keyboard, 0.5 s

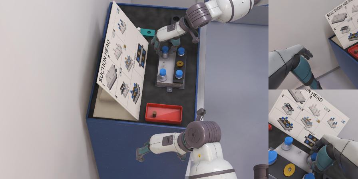R 114 1460 1157, -3 100 1, -99 -3 12, 25, tips 22 35 153, 34 80 155, 9 80 154. L 75 1349 602, 0 100 0, 100 0 -8, 119, tips 22 14 152, 30 -130 154, 6 -130 154. Base. Camera 2489, -1 84 55, 100 2 0

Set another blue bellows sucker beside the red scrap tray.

R> f3 x20 thumb 1 12 -4 index -1 -7 -2 middle -1 -6 -3
